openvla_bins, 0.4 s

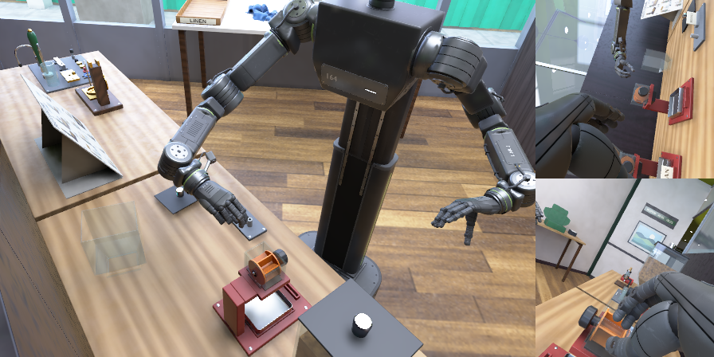R -67 97 866, 47 77 42, 58 8 -81, 16, tips 13 25 105, 20 53 105, 6 53 105, -8 34 56, -18 33 50. L 443 129 903, -50 87 1, 85 49 18, 81, tips 13 10 103, 18 -89 104, 3 -90 105, -11 -90 102, -24 -88 86. Camera 880, 5 -76 -64

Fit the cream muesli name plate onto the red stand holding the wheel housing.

123 118 157 140 161 147 68 128 126 128 128 130 128 128 130 128 128 128 128 128 128 128 128 128 128 128 128 128 255 128 128 128 128 128 128 128 128 128 128 128 128 128 128 128
